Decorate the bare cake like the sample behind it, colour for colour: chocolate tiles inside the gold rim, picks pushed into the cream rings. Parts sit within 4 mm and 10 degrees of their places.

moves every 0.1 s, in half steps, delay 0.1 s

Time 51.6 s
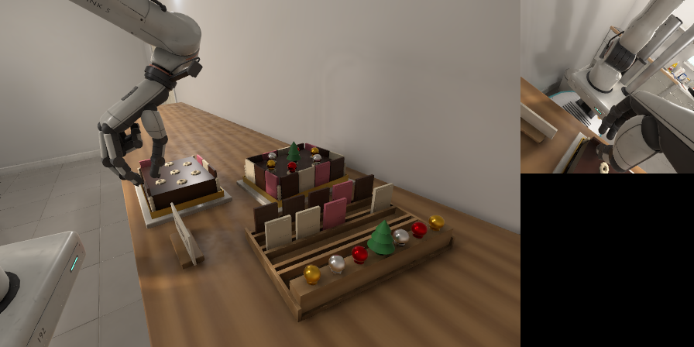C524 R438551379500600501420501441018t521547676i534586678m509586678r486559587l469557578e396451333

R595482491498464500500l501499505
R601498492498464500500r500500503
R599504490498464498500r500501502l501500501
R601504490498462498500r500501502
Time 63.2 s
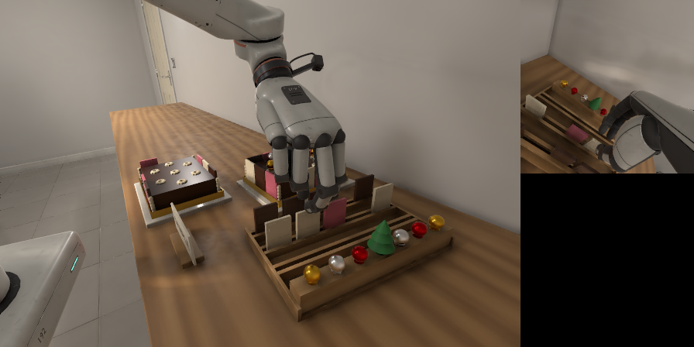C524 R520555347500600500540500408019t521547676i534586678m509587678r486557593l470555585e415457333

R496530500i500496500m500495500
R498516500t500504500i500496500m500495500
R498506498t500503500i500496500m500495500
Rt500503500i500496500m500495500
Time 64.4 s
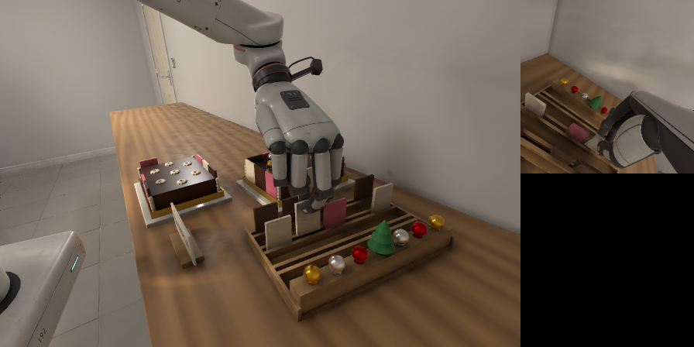C524 R519555347500600500539500408002t522553676i534577678m509576678r486557591l470556582e414457333

R450424524500534502500t501509498m499495498r500500496
R423448540500536502500r500501496l501501497
R408474547500538502500r500501496l500501497
R402492548500538502500
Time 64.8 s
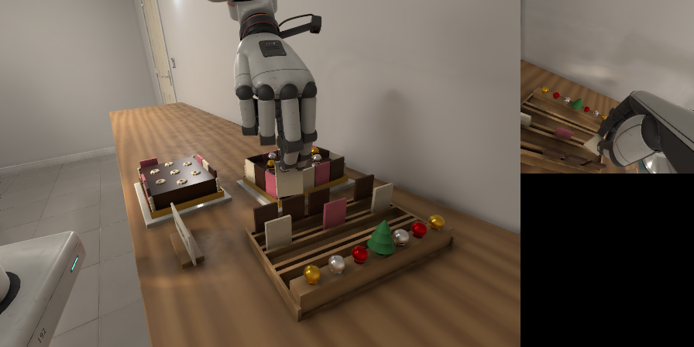C524 R507538353501600500513500401002t522554676i534577678m509576678r486557586l470557578e409455334

R400502550500538502500r500501496l500501497
R400504550500536502500
R400504550500538504500r499501497l500501497
R400504548502538504500
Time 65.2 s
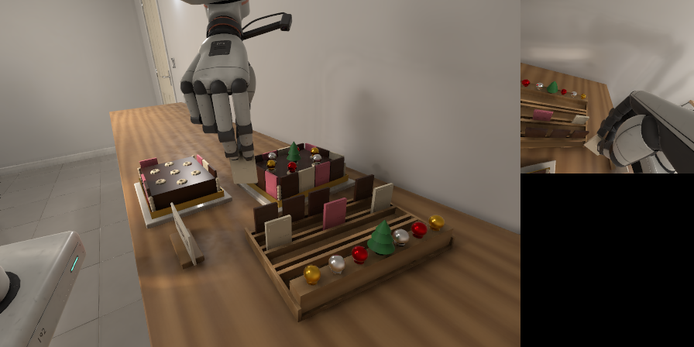C524 R488538363502600500489500401002t522554676i534577678m509576678r486558582l470559575e406454336

R398504548502538504500r499502498
R398504548502538504500
R402504548502536504500
R402504548502536504500
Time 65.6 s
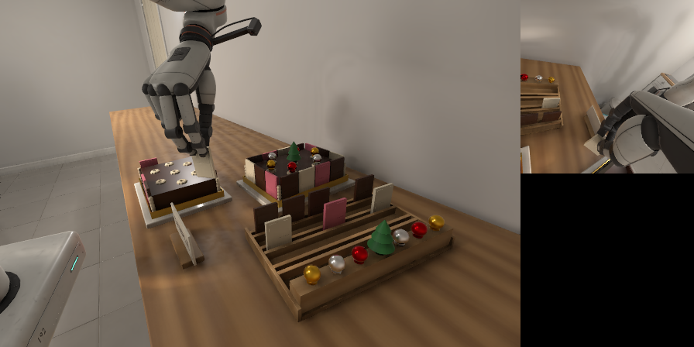C524 R464539375502600500458501409002t522554676i534577678m509576678r486560580l469559573e401453337

R398504548502538504500
R398504548502538504500
R402502548502538502500
R402502548502538502500
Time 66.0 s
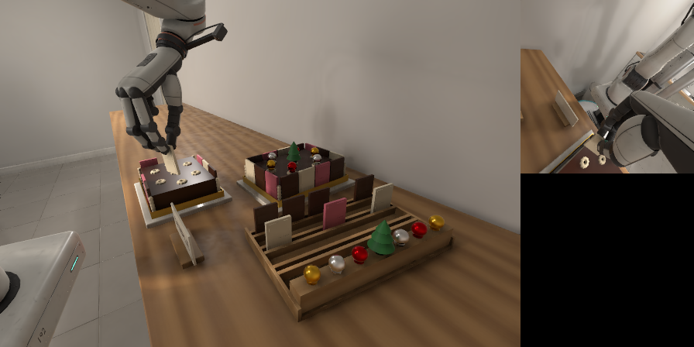C524 R445540385501600499437500422002t522554676i534577678m509576678r486560580l469559573e398453338

R404502545502536504500
R412502541502532504500
R429500532504528502500
R448500524504520502500
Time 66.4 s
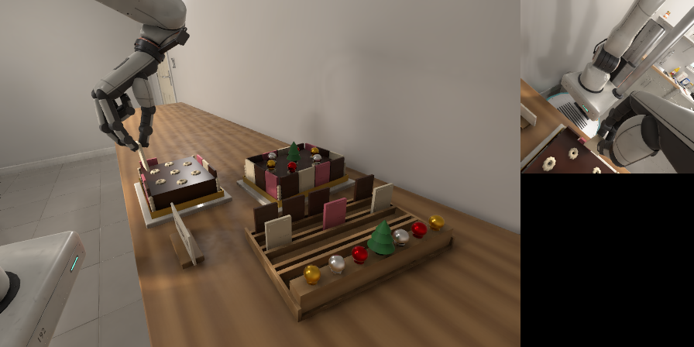C524 R425540396501600498419500442002t522554676i534577678m509576678r486560580l469559573e394452337

R473500510504510504500
R490500503
hold
hold
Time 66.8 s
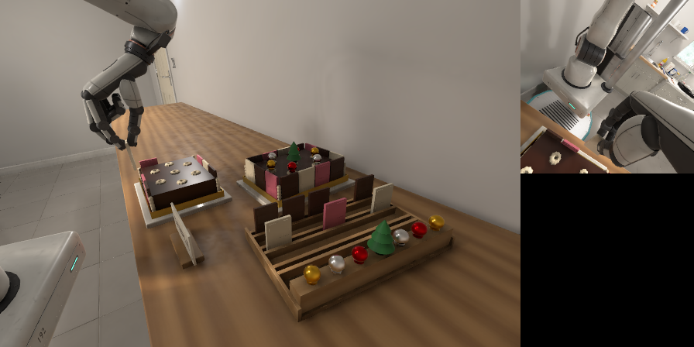C524 R418541399500600499414500449002t522554676i534577678m509576678r486560580l469559573e392451336

R508514503502498504500
R513530509502494506500
R511544507
R506550500
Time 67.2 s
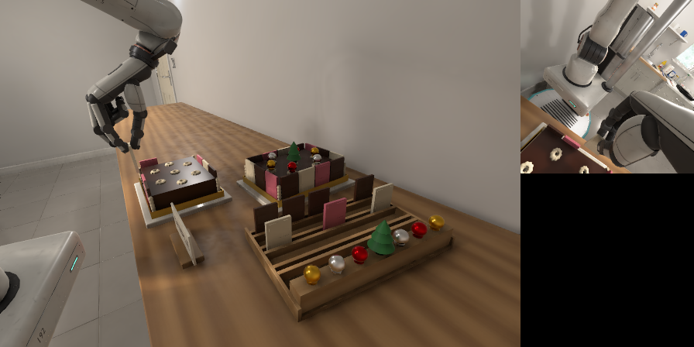C524 R419544400497600500415498448002t522554676i534577678m509576678r486560580l469559573e394452339

R502548496
R504542494
R504538496
R502534498
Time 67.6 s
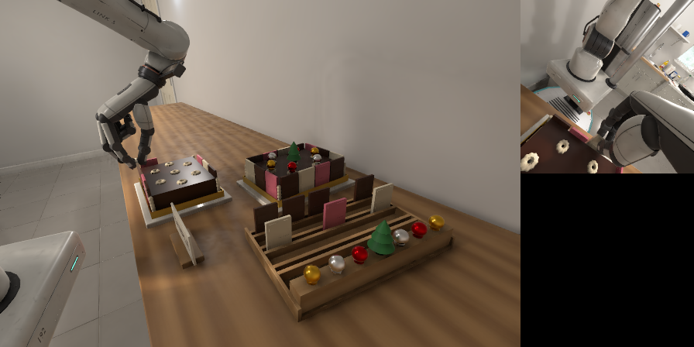C524 R420555401497600500415498447002t522554676i534577678m509576678r486560580l469559573e397454342

R500522498
R500512498
hold
hold
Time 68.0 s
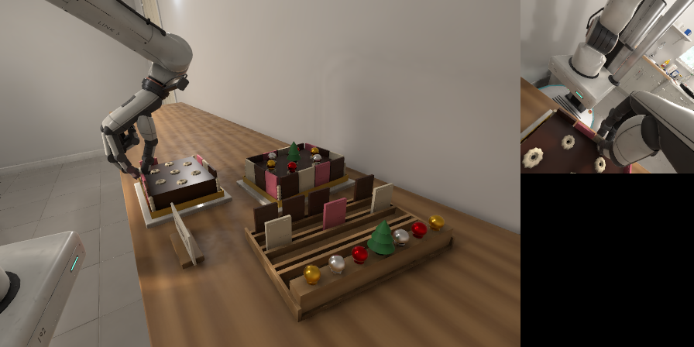C524 R421561401497600500415498447002t522554676i534577678m509576678r486560580l469559573e398455344

hold
R498502498t500507498i499497499m500496498
R500504498t500502499i500499499m500499499
Rt500499500i500501500m500501500
Rt500499500i500501500m500502500
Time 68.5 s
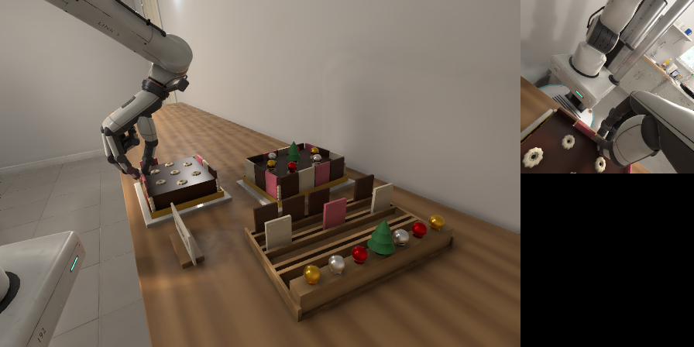C524 R421561401497600500415498447003t521553676i534577678m509576678r486560580l469559573e398455344

Rt500498500i500502500m500502500
R500496498t500498500i500503500m500503500
R502476496500498500500t500494500i500507500m500507500r500499502l500499502
R507456493500494500500i500507500m500508500r501496504l500500504
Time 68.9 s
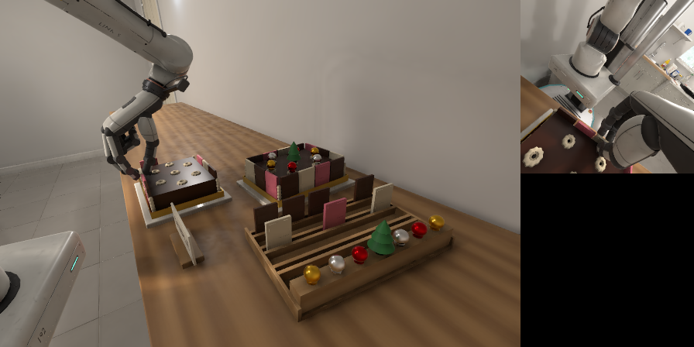C524 R421559401497600500415498447010t521550677i534581678m509580678r486560580l469559573e398454344

R528448478500482500500t500497500r500498508l501497507
R553452464500470500500t500499500l501499504
R568470453498466500500r500500505l501497505
R574488448498466498500r500500503l501498504
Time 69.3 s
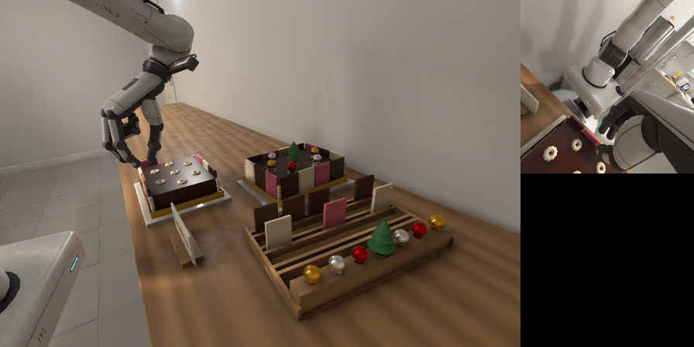C524 R429550395497600501425498434019t521546677i534586678m509586678r486557587l469557579e397453341

R577496444498464498500r500500503l501498504
R577500444498464498500r500500503
R579500444496464498500r500500503l500500502
R579500444496464496500r500500503
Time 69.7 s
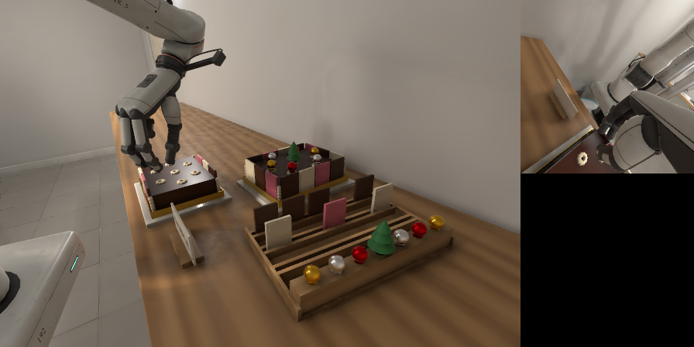C524 R446549383497600501446499416019t521546677i534586678m509586678r486557591l470555583e399453339

R577502444498464496500
R575502444498464496500
R577500442498464496500
R577500444498466498500
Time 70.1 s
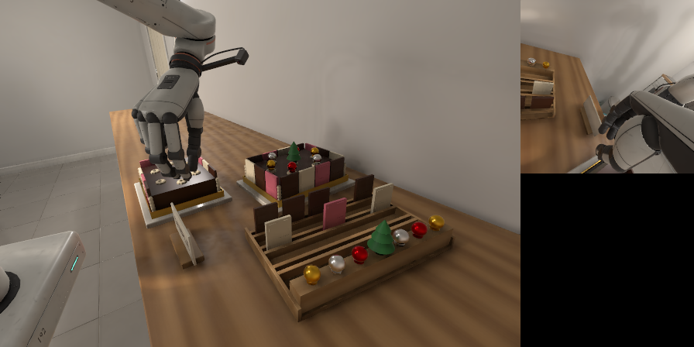C524 R465550370498600500473499404019t521546677i534586678m509586678r486557594l470555584e400453336

R579500444500464498500
R577500444500464496500
R577500442498464496500
R577500444498464496500
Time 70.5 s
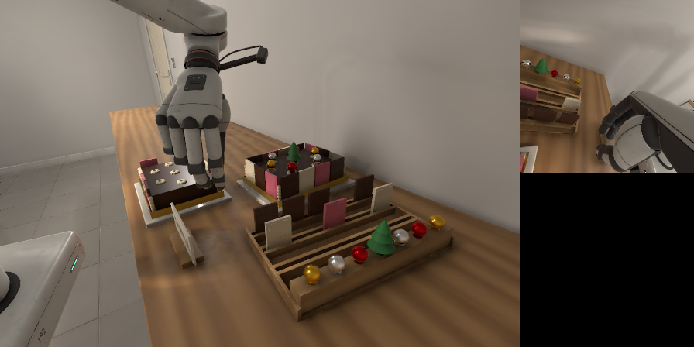C524 R480550359498600500497500400019t521546677i534586678m509586678r486557594l470555584e401452333

R577500444500464496500
R577500444500464496500
R575506446500466496500
R566512451500468496500
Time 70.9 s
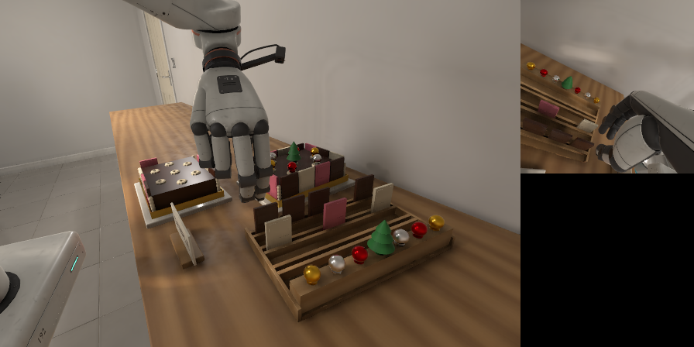C524 R496551348498600500524501403019t521546677i534586678m509586678r486557594l470555584e402452330

R549520464500474496500
R530522478498482496500
R513516489
hold
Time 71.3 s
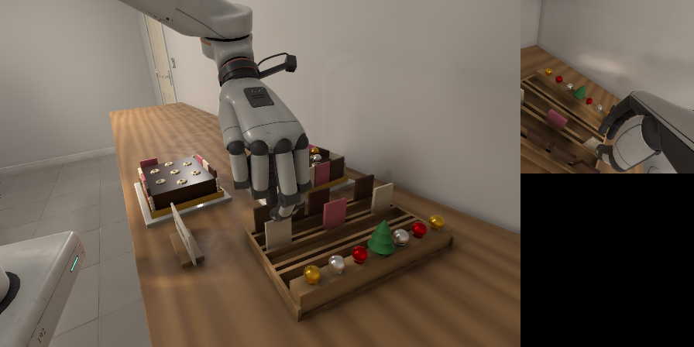C524 R506555341499600500540500408019t521546677i534586678m509586678r486557594l470555584e403452328

hold
hold
hold
R498516498t500503500i500497500m500498500
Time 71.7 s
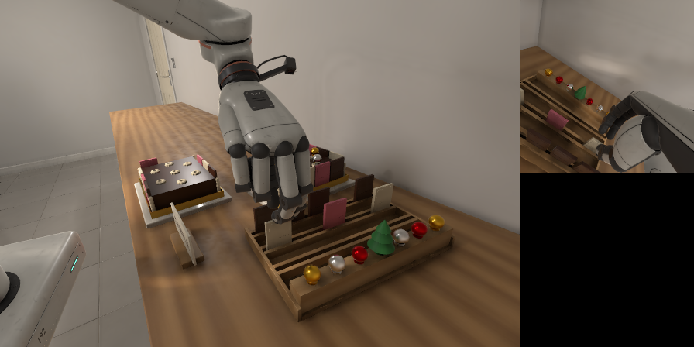C524 R506556341500600500540500408019t521546677i534586678m509586678r486557594l470555584e403452328

R496530498t500505500i500495500m500495500
R496530498
R498518498t500505500i500495500m500495500
R498508498t500504500i500495500m500495500
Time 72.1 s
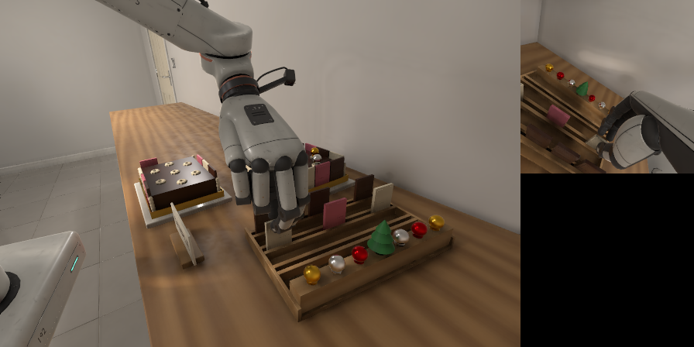C524 R506561341500600500540500408010t521551677i534582678m509582678r486557594l470555584e405453328

Rt500504500i500495500m500495500
Rt500504500i499494500m500495500
Rt500502499i499499499m500499499
Rt500506498i499498499m500499499r500500499l501501499
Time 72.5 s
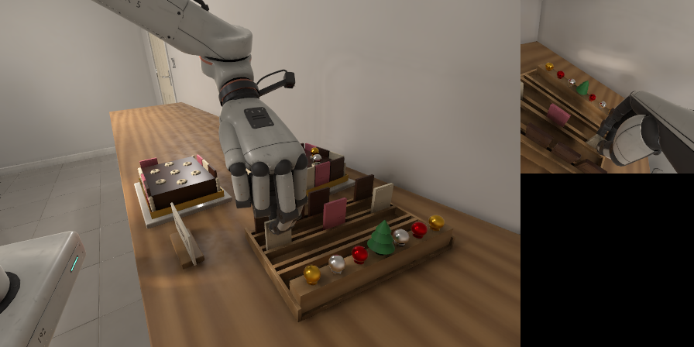C524 R506562341500600500540500408003t521553677i534577679m509577678r486557594l470555584e405453329

R498494500t501510496i499497498m499497498r500500496l501501496
R500472500t501510497m499496498
R500444500i499495498m499495498r500500496l501501496
R496420500500498500500m500495498r500500496l501501496
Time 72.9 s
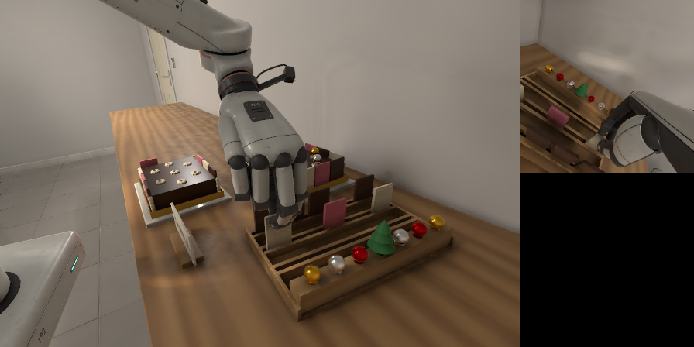C524 R506558341500600500540500408002t521555676i534578678m509578678r486557590l470556581e404452328

R488408503500496500500r500500496
R462420519500496500500r500501496l500501497
R437444533500496502500r500501496l500501497
R420470542500496502500
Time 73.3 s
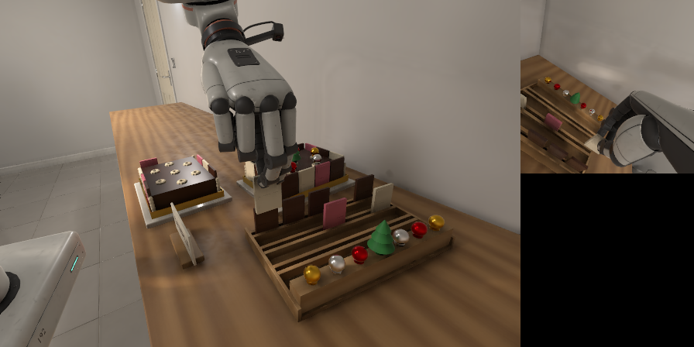C524 R498539345500600500542500409002t521554676i534577678m509578678r486558585l470558576e393449324

R412490545500496500500r499501496l500501497
R410500547500496502500
R410504547502496502500
R410506547502496502500r500502498l500501499
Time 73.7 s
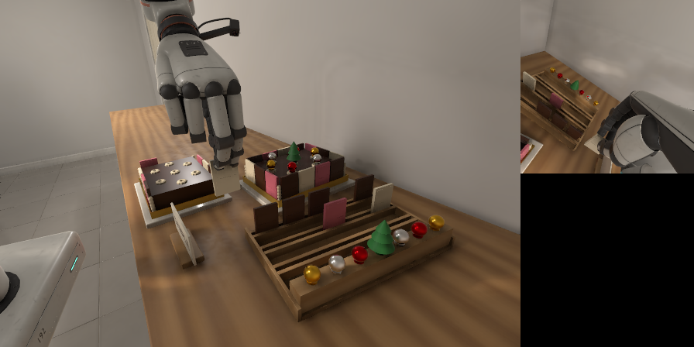C524 R479538355502600500545499411002t521554676i534577678m509578678r486558581l469559573e383448319

R410506547502494504500
R410508549
R410508547500496504500r499502499
R416506542500496502500
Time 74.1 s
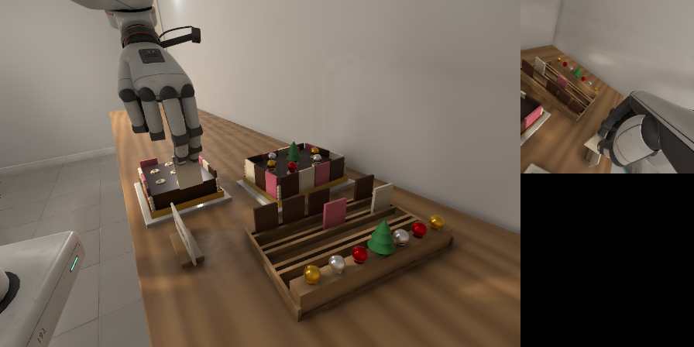C524 R462539365501600500548499412002t521554676i534577678m509578678r486560580l469560573e379448315

R425504540502496502500
R439506531
R456504523502498504500
R477502510
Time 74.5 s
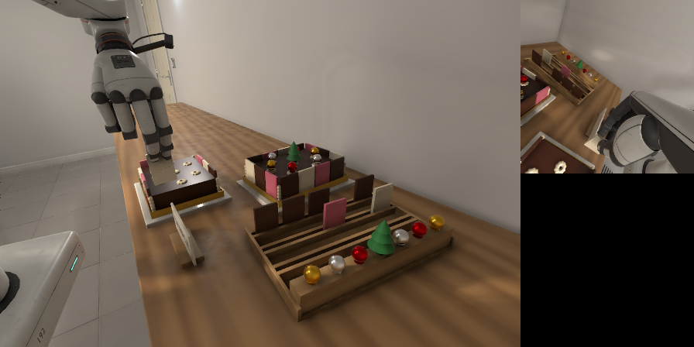C524 R447540373502600499550499413002t521554676i534577678m509578678r485561579l469560573e378448313

hold
hold
hold
R499518510498500502500
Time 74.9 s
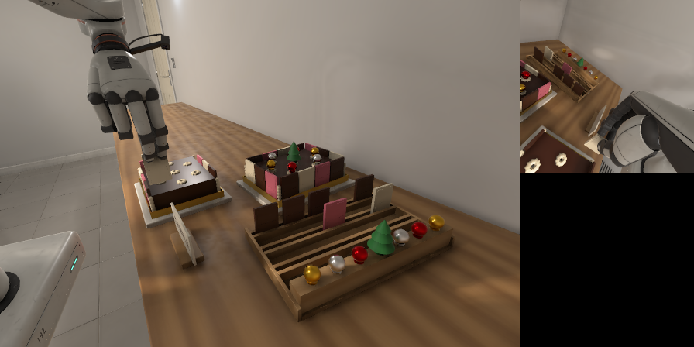C524 R445540374500600500550500414002t521554676i534577678m509578678r485561579l469560573e378448313

R496536520496500500500
R499548514
R500550502
R496548498
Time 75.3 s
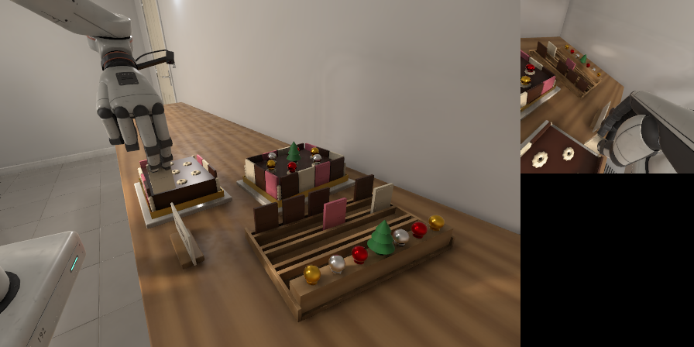C524 R445550377501600498550498414002t521554676i534577678m509578678r485561579l469560573e381448319

R494544500
R496538498
R496532498
R498522498
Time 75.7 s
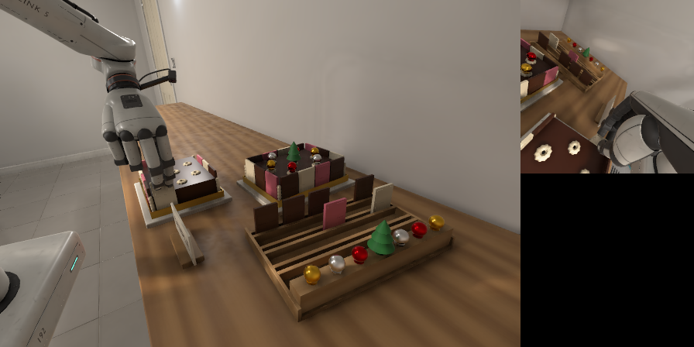C524 R444558377501600498550498414002t521554676i534577678m509578678r485561579l469560573e383448322

R500512498
R500506498
hold
hold
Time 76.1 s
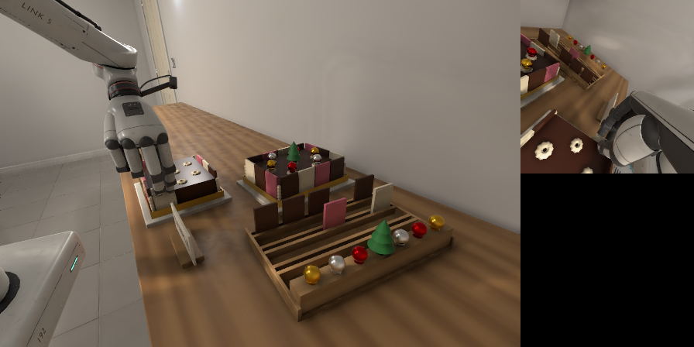C524 R444561377501600498550498414002t521554676i534577678m509577678r485561579l469560573e383449323

R500502498t501507498i499497499m500496498
R500504498t500502500i500499500m500499500
Rt500499500i500501500m500501500
Rt500499500i500501500m500502500
Rt500498500i500502500m500502500
R500496498t500498500i500503500m500503500
R500476498t500494500i500506500m500507500r500499502l500499502
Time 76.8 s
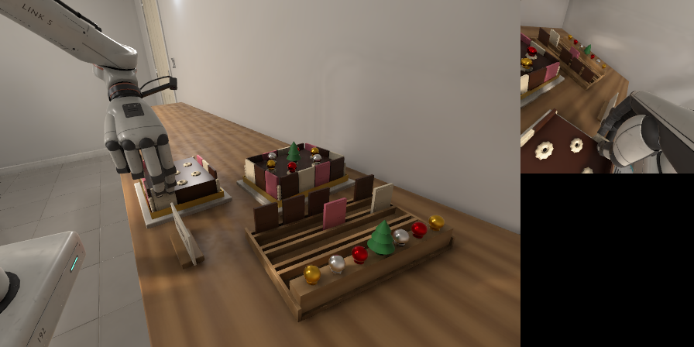C524 R444562377500600498550498414006t521552677i534579678m509580678r485561579l469560573e383449323

R502454498i500507500l499500504
R519436491500502500500m500505500r500497508l500498505
R540430481500504500500r500498505l502497508
R567450469500506500500r501496506l502496505
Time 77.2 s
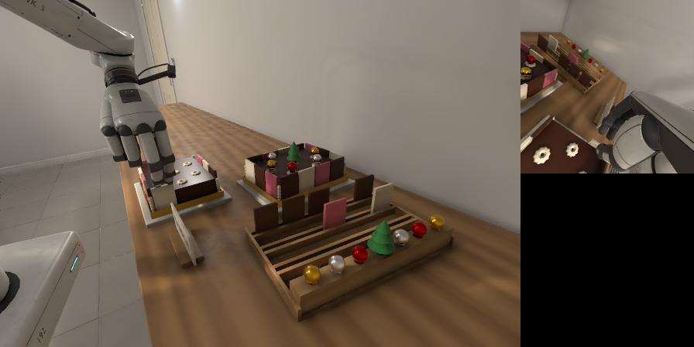C524 R447551376501600498550498413018t521547677i534586678m509586678r485558585l468558577e381448318

R585478461500506500500r501498505l501499503
R596498457500504500500l500500503
R596506457500504500500r500500503l501500503
R594510457500506498500r499500502
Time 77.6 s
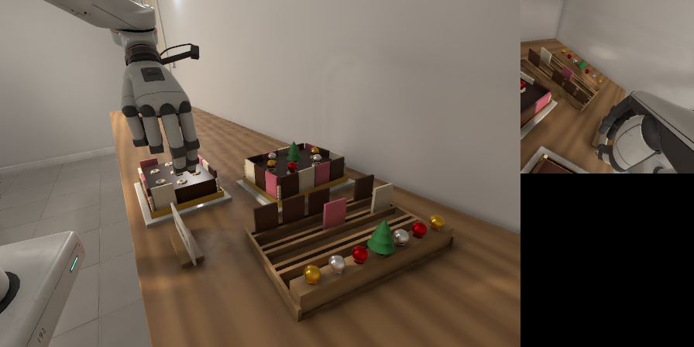C524 R465547368499600499546500411019t521547677i534587678m509587678r486556591l469556583e385449322

R594512457r499501502
R594512457500504496500r500501502l500500501
R592512459500506496500
R587518461
